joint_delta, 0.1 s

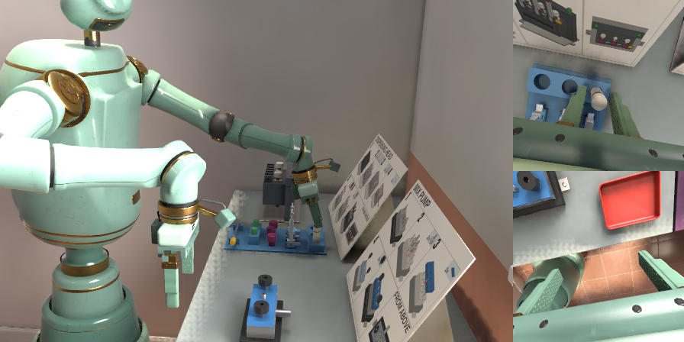R joints 37 85 -41 116 113 -101 60, 367 -436 955, 0 0 -100, 0 -100 0, 110. L joints 66 13 -66 62 71 -91 71, 626 104 871, 31 -1 -95, -1 -100 1, 34. Torso joints 351. Base. Camera 562 -1246 1404, -8 96 -28, 100 9 2

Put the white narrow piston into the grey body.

L500499500498500501499466 B500500500
